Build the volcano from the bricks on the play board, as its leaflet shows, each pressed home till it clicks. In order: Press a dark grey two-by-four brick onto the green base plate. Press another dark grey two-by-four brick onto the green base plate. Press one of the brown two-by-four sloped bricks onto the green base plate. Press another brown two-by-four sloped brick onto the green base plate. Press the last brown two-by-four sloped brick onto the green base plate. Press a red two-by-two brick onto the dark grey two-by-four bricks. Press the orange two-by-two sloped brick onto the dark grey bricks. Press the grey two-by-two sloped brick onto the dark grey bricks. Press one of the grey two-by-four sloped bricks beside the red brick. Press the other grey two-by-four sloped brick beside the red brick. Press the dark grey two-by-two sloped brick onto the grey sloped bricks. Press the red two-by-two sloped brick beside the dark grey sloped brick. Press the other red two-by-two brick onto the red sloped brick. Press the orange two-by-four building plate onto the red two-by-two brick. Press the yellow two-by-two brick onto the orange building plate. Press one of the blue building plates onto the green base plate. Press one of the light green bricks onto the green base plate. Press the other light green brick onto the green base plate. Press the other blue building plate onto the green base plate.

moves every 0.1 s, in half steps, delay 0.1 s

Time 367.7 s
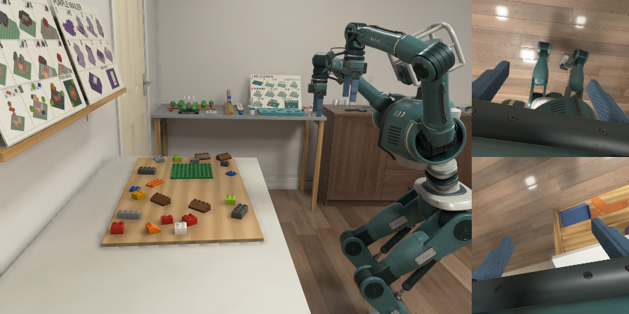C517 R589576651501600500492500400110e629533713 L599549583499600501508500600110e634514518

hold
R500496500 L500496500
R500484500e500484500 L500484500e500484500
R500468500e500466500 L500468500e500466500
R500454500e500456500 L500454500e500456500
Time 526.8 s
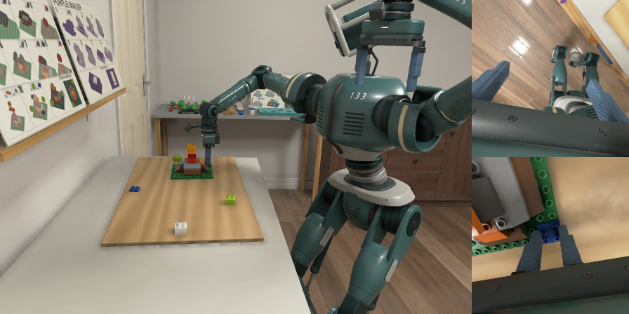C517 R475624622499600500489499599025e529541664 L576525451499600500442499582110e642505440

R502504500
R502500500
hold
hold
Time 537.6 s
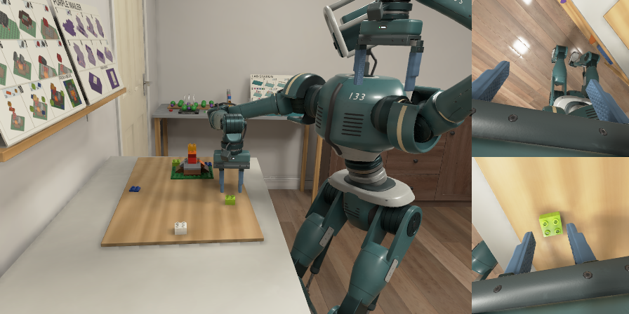C517 R499618533500600500400500497045e487573606 L575525452499600500442500582110e642505440

R496522499500504500495
R498530498
R498532500
R500524500
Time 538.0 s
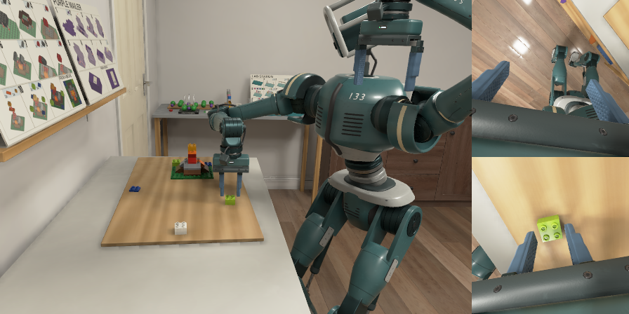C517 R498622533500600500400500499040e487575606 L575525452499600500442500582110e642505440

R500512500500500500477
hold
hold
hold
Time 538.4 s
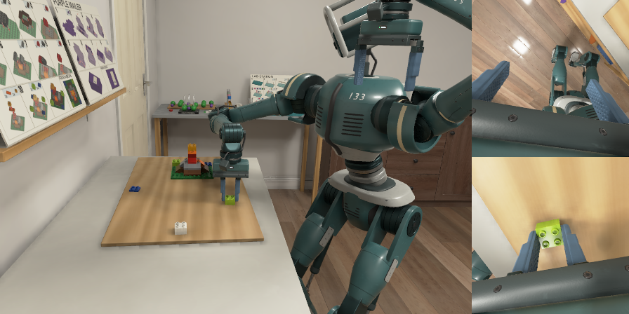C517 R498625533500600500400500499031e488576606 L575525452499600500442500582110e642505440

R498498502500502500500
R495486515500512500500
R488470533500524500500e501478535
R476454564500546500500e507464568
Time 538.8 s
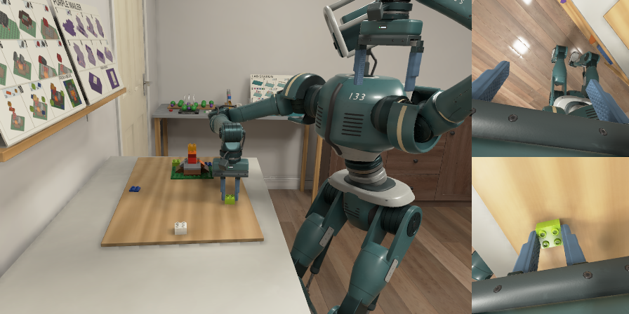C517 R498624534500600500400500503030e488576608 L575525452499600500442500582110e642505440

R467448594500568500500
R461464613500582498500
R458486622502590498500
R457500624502592500500
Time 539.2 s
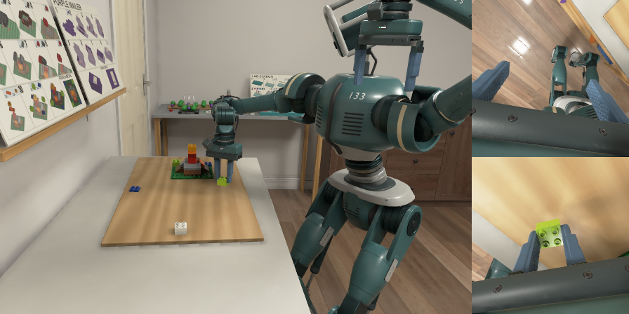C517 R490615555500600499416501554030e495565633 L575525452499600500442500582110e642505440

R457508624502590500500
R460518618500586500500
R462522607500578500500
R472518577502556500500
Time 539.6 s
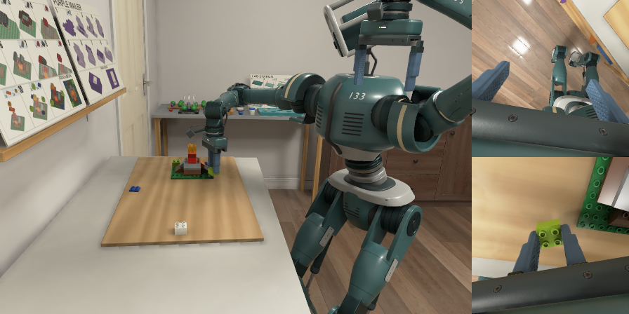C517 R482617578500600499460501592030e506557649 L575525452499600500442500582110e642505440

R483512548502534500500
R494508522500516500500
hold
R500500500
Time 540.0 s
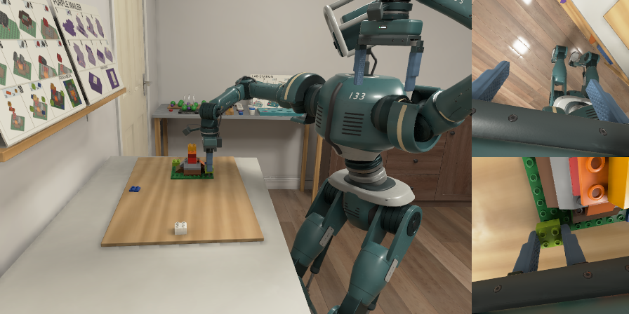C517 R478620590500600500489500599030e513551655 L575525452499600500442500582110e642505440

hold
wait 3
R500500498
hold
hold
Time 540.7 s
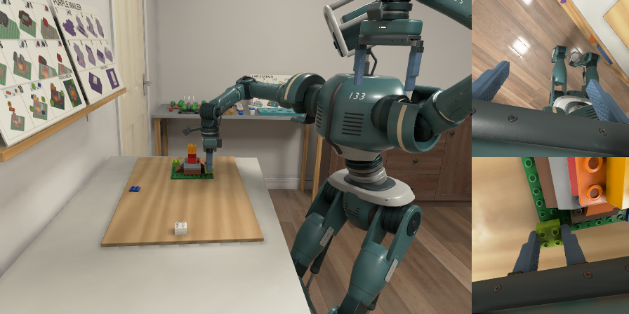C517 R478620590500600499489501599030e512551655 L575525452499600500442500582110e642505440

hold
R500506502
R503512504500500502500
R503516504
R500514502
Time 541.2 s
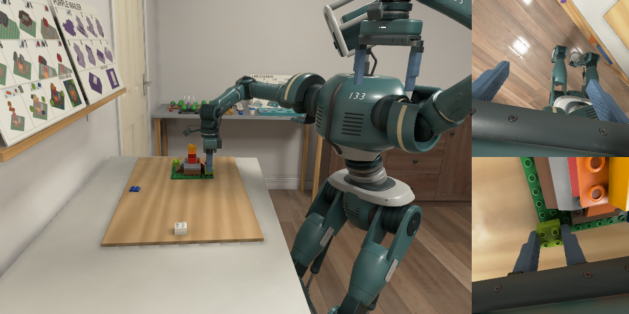C517 R479621590500600500489500599030e513551655 L575525452499600500442500582110e642505440

R498516500
R500518500
R500522500
R500526500
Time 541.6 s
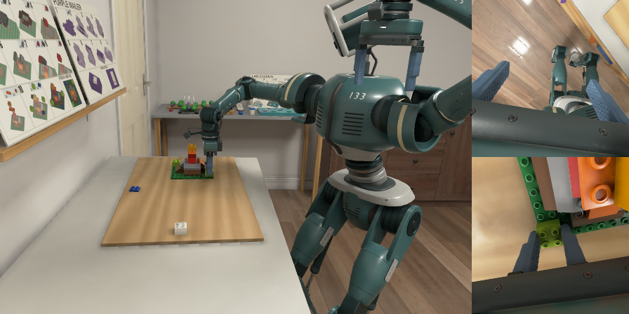C517 R479623590499600500489500599030e512552655 L575525452499600500442500582110e642505440

R500526500
R500524500
R500514500
R500504500
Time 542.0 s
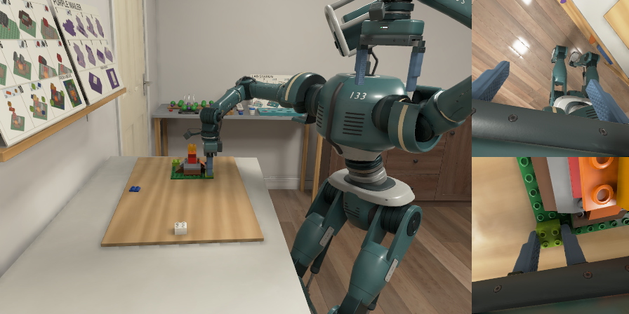C517 R479624590499600500489500599030e512552655 L576525452499600500442499582110e642505440

R500502500
hold
hold
hold
R500502500500500500510
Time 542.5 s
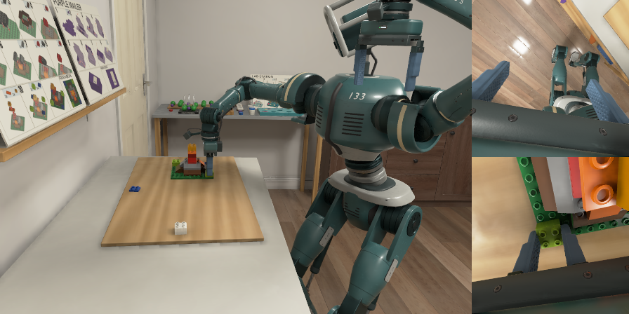C517 R479624590499600500489500599030e512552655 L575525452499600500442500582110e642505440

R500502500500500500509
hold
hold
R500498500
R500484500
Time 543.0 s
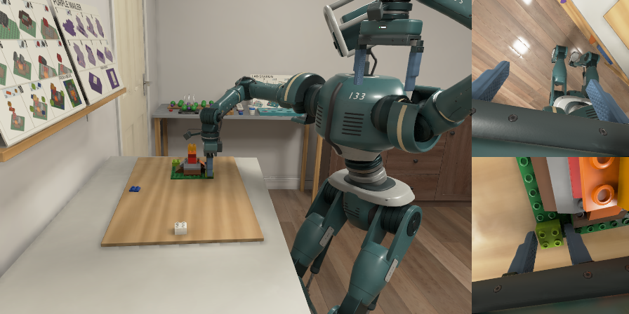C517 R479624590499600500489500599039e512552655 L575525452499600500442500582110e642505440

R500464500
R500442500
R498428498
R486426490500510500500
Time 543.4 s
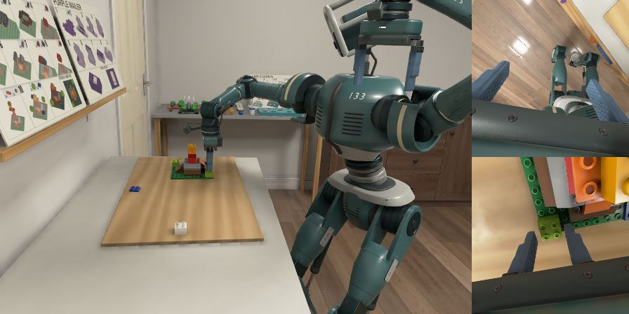C517 R479617590499600500489500599039e513550656 L575525452499600500442500582110e642505440

R470438483500522498500
R443462466500544498500
R420486452500564498500
R403502441500576500500e428544420
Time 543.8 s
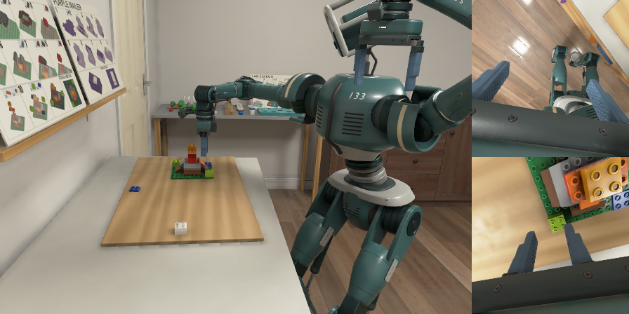C517 R472604586500600500506501600039e509553652 L575525452499600500442500582110e642505440

R394510437502582500500e430534410
R390520436502586500500e436534400
R390532436500588502500
R390542436500588502500
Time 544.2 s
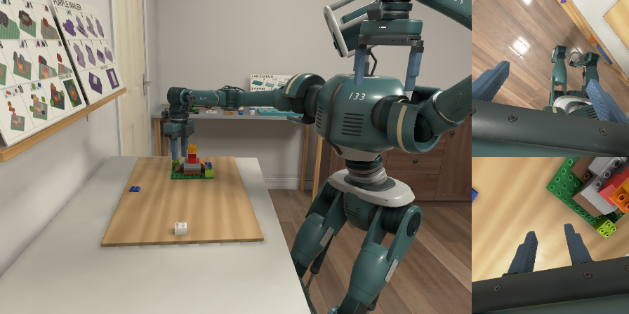C517 R447606572501600500567499574039e491564627 L575525452499600500442500582110e642505440

R392544437500584502500
R404542445500574502500
R416536453501564504500
R434528464503552504500
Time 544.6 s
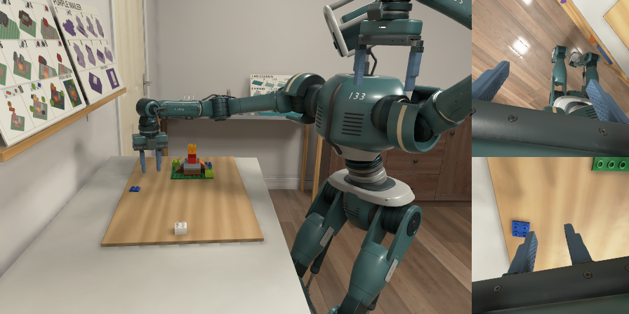C517 R428614560502600499595499530039e485566607 L575525452499600500442500582110e642505440

R452522475503538504500
R469514486501522504500
hold
hold
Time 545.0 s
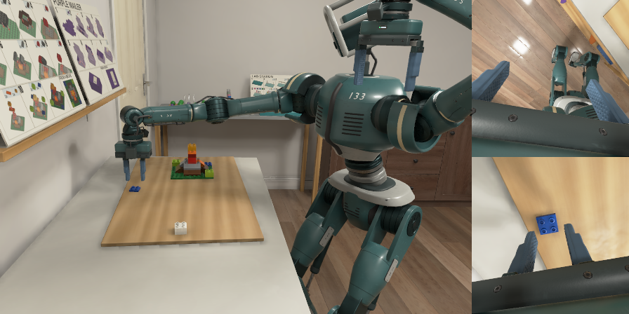C517 R417619554501600500600499500039e484564588 L575525452499600500442500582110e642505440

R498502502
hold
hold
R500516500500502500500
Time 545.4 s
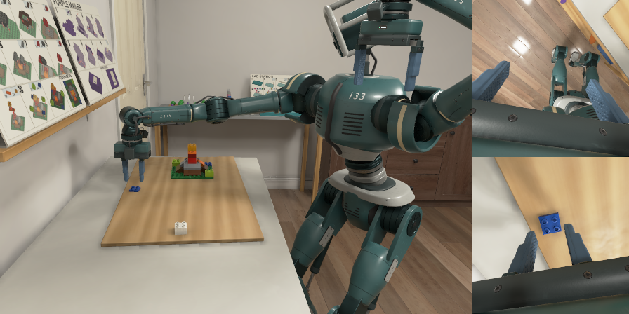C517 R417619554500600500600500500039e484564588 L575525452499600500442500582110e642505440

R500532502500504500495
R500532500
R500524500
R500516500
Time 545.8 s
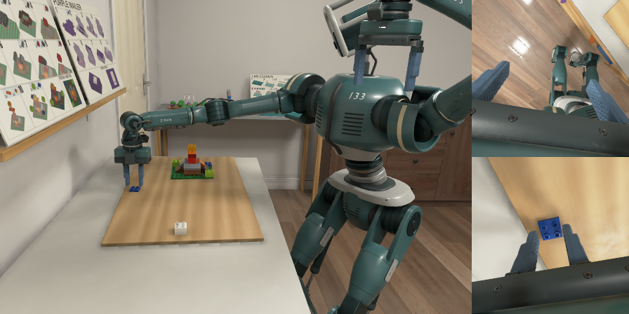C517 R417624554500600500600500498034e484566587 L575525452499600500442500582110e642505440

R500510500
hold
R500500500500500500477
hold
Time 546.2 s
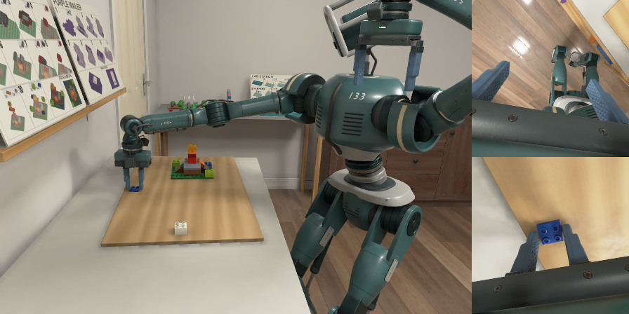C517 R417626554500600500600500499034e484567587 L575525452499600500442500582110e642505440

hold
hold
R502498502
R510484510
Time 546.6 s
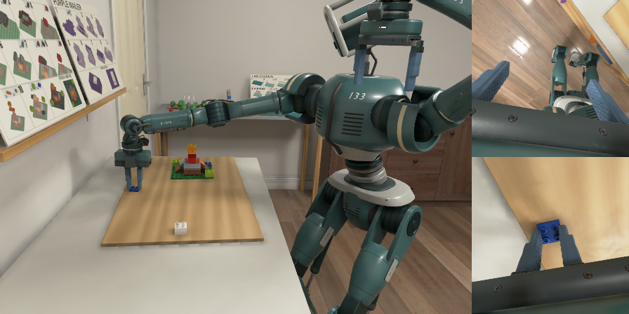C517 R417626554500600500600500499025e484567587 L575525452499600500442500582110e642505440

R521470523500498500500
R537460542500496500500
R554458557500494498500
R567468573500492498500
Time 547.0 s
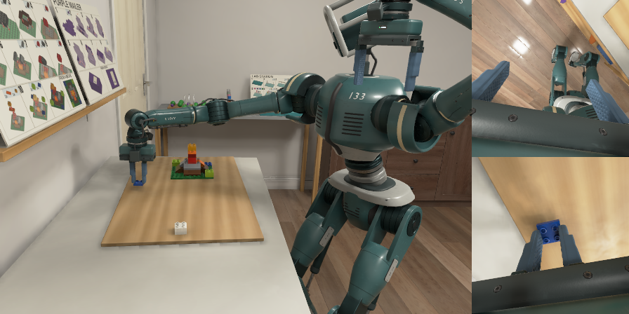C517 R423619561499600500600501501025e485568606 L575525452499600500442500582110e642505440

R577486583500490498500
R580502586500490498500
R577516583499490496500
R562520566499492496500
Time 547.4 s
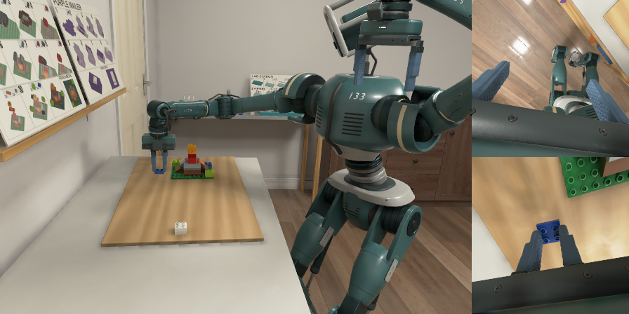C517 R439617578499600501600501508025e494566632 L575525452499600500442500582110e642505440

R541518543
R521512522500498498500
R508504509
hold
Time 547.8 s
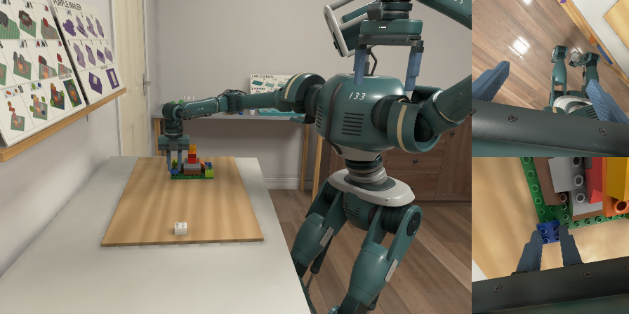C517 R447620586500600500599500511025e499564639 L575525452499600500442500582110e642505440

hold
R500502500
R498508500500500502500
R498514502501500504500
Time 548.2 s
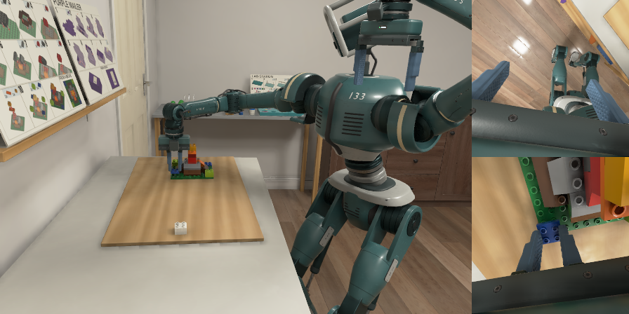C517 R447620586500600500599499511025e499564639 L575525452499600500442500582110e642505440

R498516502
R500516502
R500518500
R500520500
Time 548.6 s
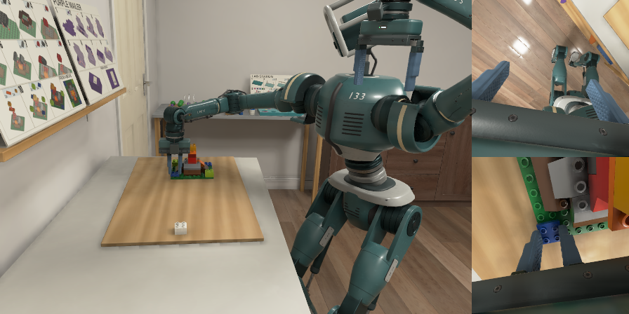C517 R447623587499600501599501511025e499565640 L575525452499600500442500582110e642505440

R500528500
R500536500
R500530500
R500526500
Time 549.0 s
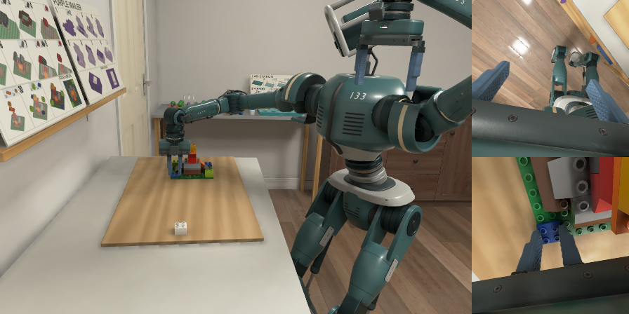C517 R447624587499600500599501511025e499565640 L576525452499600500442499582110e642505440

R500516500
R500504500
R500502500
hold
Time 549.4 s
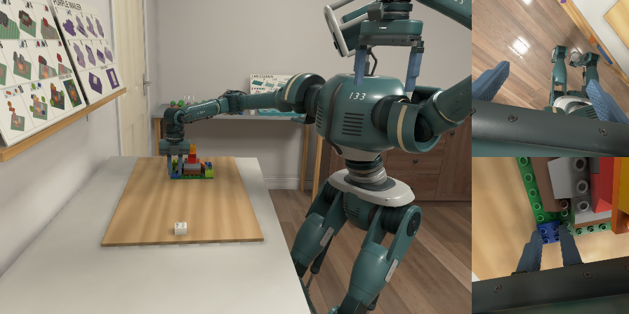C517 R447624587499600500599501511025e499565640 L575525452499600500442500582110e642505440

hold
hold
R500500500500500500510
R500500500500500500509
hold
